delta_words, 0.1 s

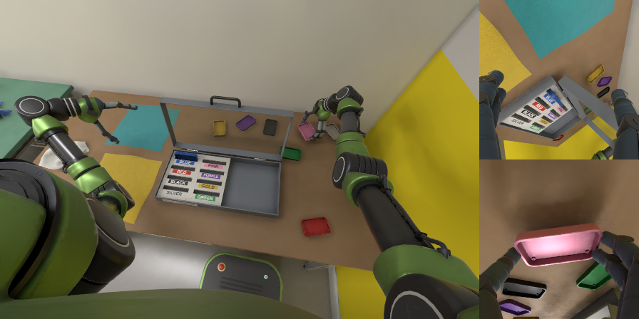R 332 713 614, -22 97 -10, 29 -3 -96, 91, tips 0 -56 146, 12 56 147, -12 49 147. L -447 567 516, 50 84 21, 53 -49 69, 126, tips 0 75 145, 12 -74 147, -12 -74 147. Base. Camera 1599, 0 85 53, 100 0 0

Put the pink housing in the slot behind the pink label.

R right 3 up 11 near 10 ccw 7 tipleft 1 close 15t500509501i500487501m500498500 L right 0
